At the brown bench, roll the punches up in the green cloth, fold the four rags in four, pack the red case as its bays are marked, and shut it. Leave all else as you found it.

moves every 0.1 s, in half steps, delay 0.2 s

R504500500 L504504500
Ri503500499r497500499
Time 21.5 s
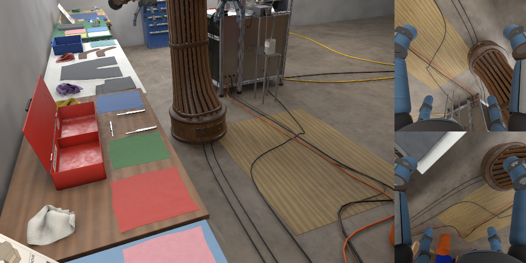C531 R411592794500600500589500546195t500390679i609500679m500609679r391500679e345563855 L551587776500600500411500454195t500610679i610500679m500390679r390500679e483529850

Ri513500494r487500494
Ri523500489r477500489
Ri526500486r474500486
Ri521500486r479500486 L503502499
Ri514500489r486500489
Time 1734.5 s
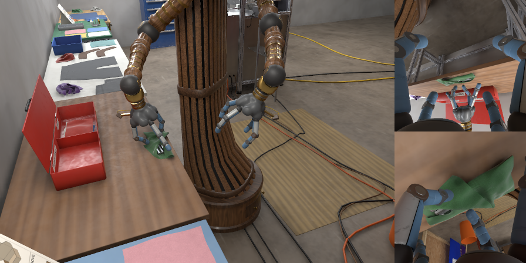C531 R443673535519597515576476560043t500468677i642500661m500530677r357500661e437575625 L533655518450586509547536419159t500589679i590500679m500410679r410500679e584568611

R496498505504500495500t500497501m500503502
R493498508508500490500t500495502m500506502r497500497
R490500509509500488500t500497501m500504501r499500499
R489500507509500488500m500502500
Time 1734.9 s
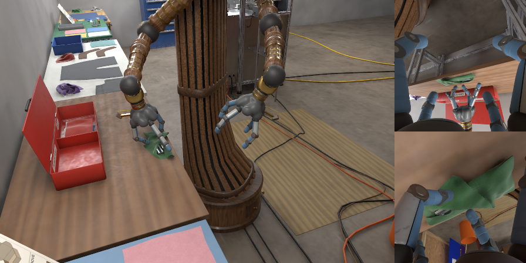C531 R442674535520597516576475560045t500467678i643500660m500532678r355500658e436574624 L533655518450586509547536419159t500589679i590500679m500410679r410500679e584569611

R488500508509500486500t500496500m500504500
R488500508509500486500t500499500m500501500
R488500508511500489500t500496500m500504500
R489500507511500489500
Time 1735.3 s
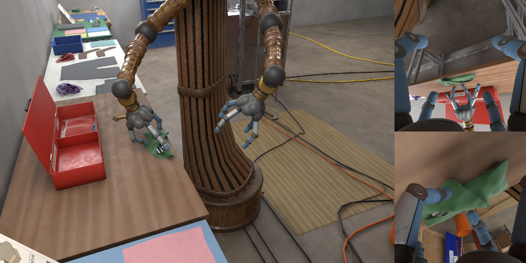C531 R441674537529593523573463558052t500464679i644500659m500536679r354500657e434574619 L533656518450586509547536419159t500589679i590500679m500410679r410500679e584569612

R492502505507500492500
R499506504
R501512503
R501512503
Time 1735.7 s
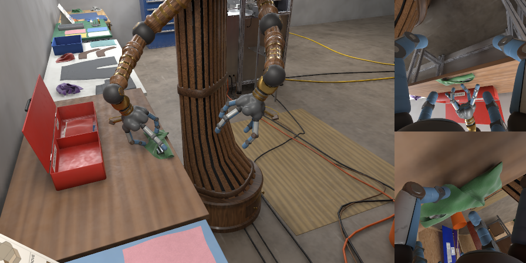C531 R438674538536589529570454555059t500460679i644500659m500539679r354500657e433574613 L533656518450586509547536419159t500589679i590500679m500410679r410500679e584569612

R501512503
R501512503
R504508501
R508502501
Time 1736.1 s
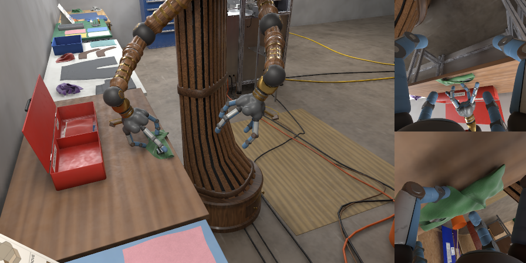C531 R438677538536588529570453555060t500460679i644500659m500539679r354500657e434575612 L533656518450586509547536419159t500589679i590500679m500410679r410500679e584569612

R513502500
R513500500t500497501
R514500503t500496501
R514500503t500496502
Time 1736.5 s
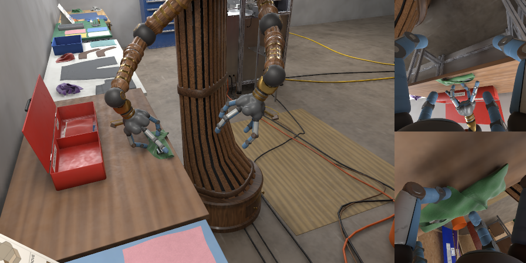C531 R440678538536589529570454555057t500463678i644500659m500539679r354500657e434575612 L533656518450586509547536419159t500589679i590500679m500410679r410500679e584569612

R515500501t500495502
R513500500
R510502502t500495502
Rt500495502
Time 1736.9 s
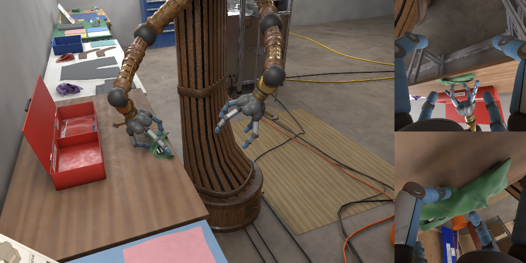C531 R442678538536589529570454555058t500462678i644500659m500539679r354500657e435576613 L533656518450586509547536419159t500589679i590500679m500410679r410500679e584569612

Rt500494502
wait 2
R504496501t500493502
R506488502
R508482501t500494502
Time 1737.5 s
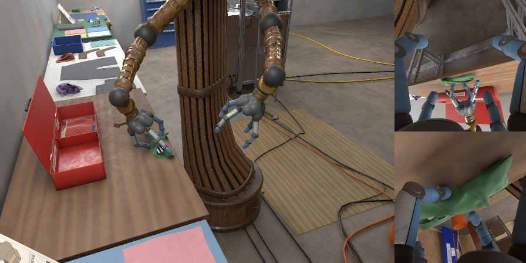C531 R443678538536589529570454555058t500462678i644500659m500539679r354500657e435576613 L533656518450586509547536419159t500589679i590500679m500410679r410500679e584568611

R511478500t500499501
R515480499t500504499
R519484501
R521488501t500504499
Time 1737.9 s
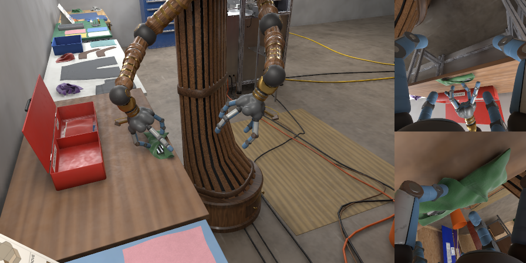C531 R445674537536589529570454555065t500455680i644500659m500539679r354500657e434575614 L533656518450586509547536419159t500589679i590500679m500410679r410500679e584569612

R522490500
R517494500
hold
hold
